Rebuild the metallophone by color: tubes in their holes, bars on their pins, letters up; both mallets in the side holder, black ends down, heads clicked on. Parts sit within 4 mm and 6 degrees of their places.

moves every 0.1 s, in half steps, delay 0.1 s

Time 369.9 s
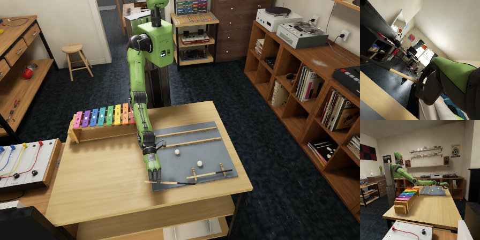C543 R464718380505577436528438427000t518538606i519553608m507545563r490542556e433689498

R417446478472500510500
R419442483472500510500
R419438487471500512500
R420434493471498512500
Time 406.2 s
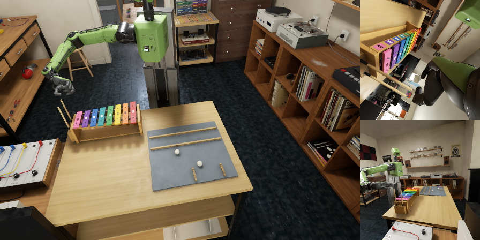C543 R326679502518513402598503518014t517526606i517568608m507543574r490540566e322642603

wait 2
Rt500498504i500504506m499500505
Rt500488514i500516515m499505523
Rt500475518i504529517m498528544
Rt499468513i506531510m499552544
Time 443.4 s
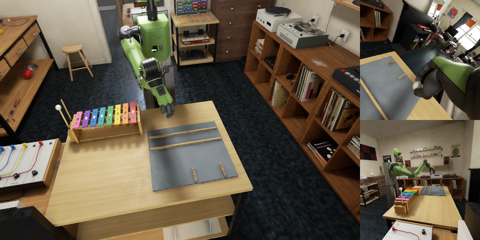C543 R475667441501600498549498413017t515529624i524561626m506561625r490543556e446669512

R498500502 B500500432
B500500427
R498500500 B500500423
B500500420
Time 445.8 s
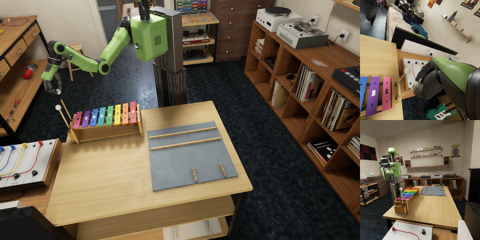C543 R325667495499600499454498411017t515529624i524561626m506561625r490543556e367669559

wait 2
R500514493501498498500
R498528486504498498500
R498522489
hold
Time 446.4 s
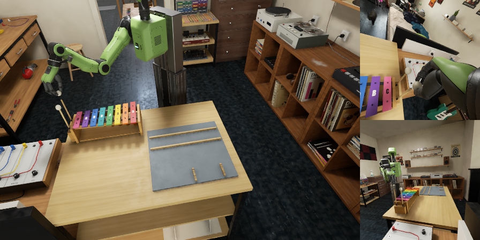C543 R325670494500600500455500411017t515529624i524561626m506561625r490543556e368669559

hold
hold
hold
hold
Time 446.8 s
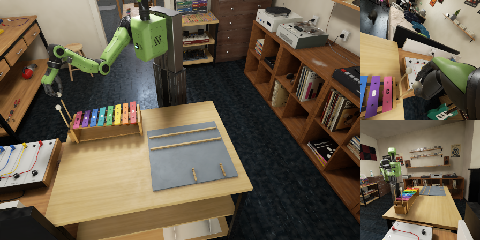C543 R325670494500600500455500411017t515529624i524561626m506561625r490543556e368669559

R497500500
hold
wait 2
R502510501
R502520501
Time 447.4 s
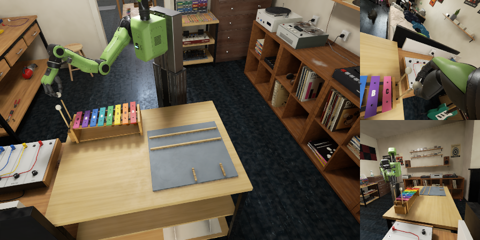C543 R325670494500600500455500411017t515529624i524561626m506561625r490543556e367669559

R500524500
R500520500499498502500
R502514501
hold
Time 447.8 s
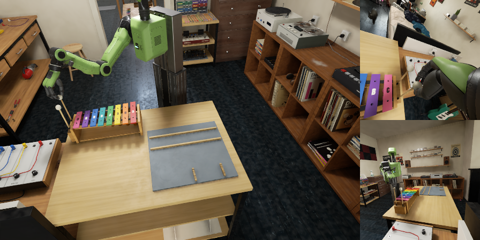C543 R325675494500600500456500410017t515529624i524561626m506561625r490543556e369672561

hold
R500500497
R500502497501502498500
R501504498
R500506500
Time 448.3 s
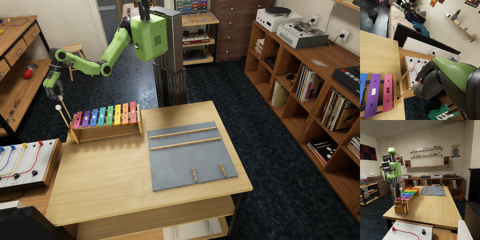C543 R325676494500600500455500410017t515529624i524561626m506561625r490543556e369672561

R500506500
R500506500
R500506500500500500500
hold
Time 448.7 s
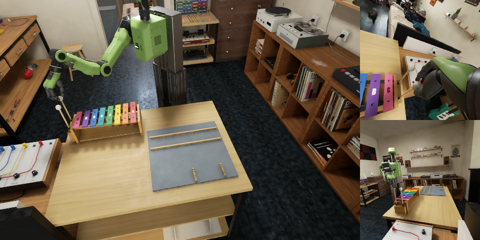C543 R325677493500600500455500411017t515529624i524561626m506561625r490543556e369673561

hold
hold
R500508500t503525491i497485494m500490495
R500516500t503528490i497484494m500488495
R500520500t503529489i497483494
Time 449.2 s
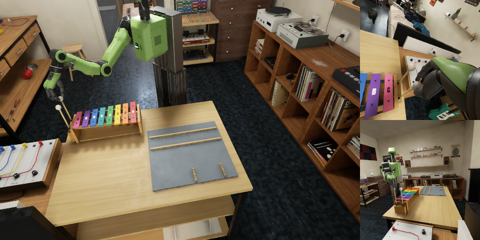C543 R325677493500600500455500411017t515529624i524561625m506561625r490543556e369673561

R500522500t504529489m500488495
R500526500500498500500
R498526499
R500534500
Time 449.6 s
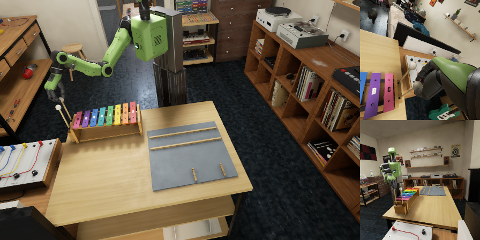C543 R325679494499600499456499410017t514529624i523561626m507561625r490543556e370675562

R497538500i498485494m499487494
R497540500
R496538499
R497528498
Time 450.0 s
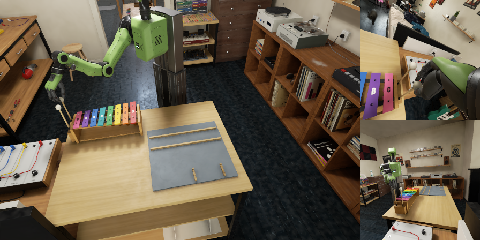C543 R325680494498600498456497410017t514529624i524561625m506561624r490543556e370676562

R498520499
R498510499
R498502499
R498502499
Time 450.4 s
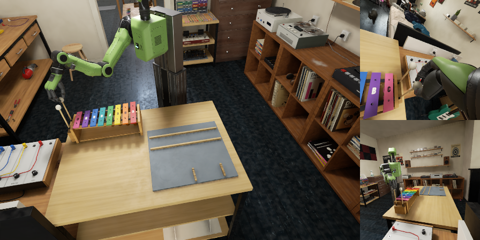C543 R325679494499600499456499410016t514529624i524561625m506561624r490543556e370675562

R500502500500500500500
hold
hold
Rt503522493i498489496m499490496
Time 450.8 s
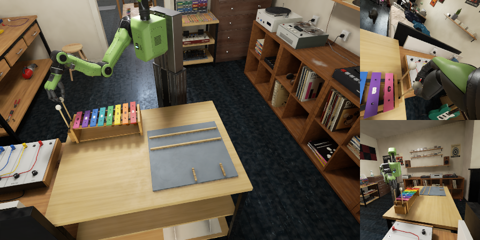C543 R325679494500600500456500410017t514529624i525561625m506561625r490543556e370675562

Rt501508498i499496499m500497499
Rt500499500i500501500m500501500
Rt500498500i500502500m500502500
Rt500497500i500503500m500503500
Rt500496500i500504500m500504500
Rt501490500i500513500m500512500r500498504
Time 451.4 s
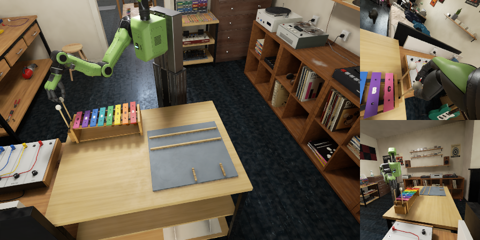C543 R325679494500600500456500410023t514526624i525564625m506564625r490543556e370675562

Rt501493500i499511500m500510500r500499505
Rt501496500i499507500r500499505
Rr500499506
R500496500
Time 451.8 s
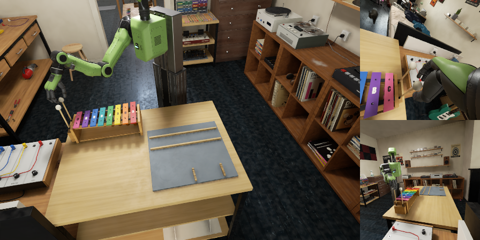C543 R325680494500600500456500410040t515519624i524574625m506574625r490542561e370675562

R500482500r500499504
R500462500
R500438500500502500500
R500420500
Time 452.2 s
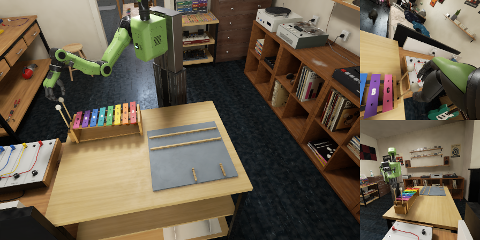C543 R325674494500600500456500410040t515519624i524574625m506574625r490540566e369673561

R500414500500502500500
R502422501500502500500
R502454501
R500484500
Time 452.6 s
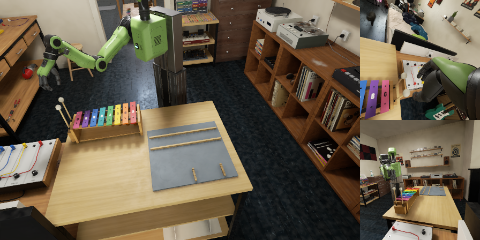C543 R325657494499600500454499411040t515519624i524574625m506574625r490540566e365662557

hold
hold
R500500500
hold
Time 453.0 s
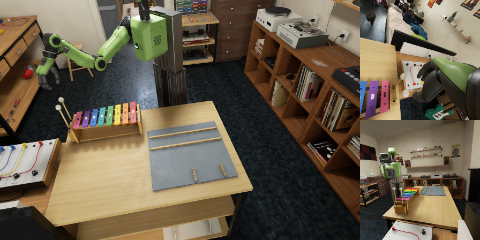C543 R325656494499600500454500411040t515519624i524574625m506574625r490540566e365660556

hold
hold
hold
hold
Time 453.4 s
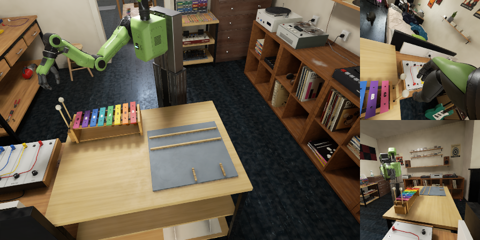C543 R325656494499600500454499411040t515519624i524574625m506574625r490540566e365660556

hold
hold
hold
hold
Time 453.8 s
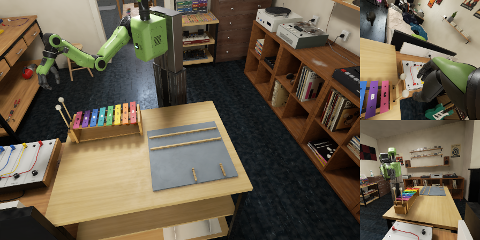C543 R325656494499600500454499411040t515519624i524574625m506574625r490540566e365660556

done
